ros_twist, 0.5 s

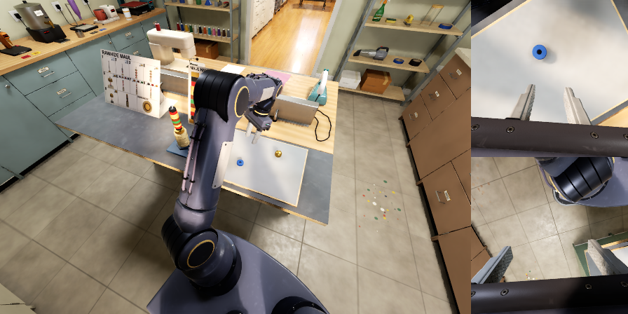R 179 -280 350, 0 0 -100, 0 100 0, 110. L 510 294 120, -24 11 -97, 40 92 0, 41. Camera 34 43 653, 51 36 -78, 57 -82 0

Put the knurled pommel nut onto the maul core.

right_twist: {linear: {x: 0.000, y: 0.000, z: 0.000}, angular: {x: 0.00, y: 0.00, z: 0.00}}
right_gripper: {position: 0.110}
left_twist: {linear: {x: 0.083, y: -0.136, z: -0.065}, angular: {x: -0.06, y: -0.29, z: 0.64}}
left_gripper: {position: 0.045}
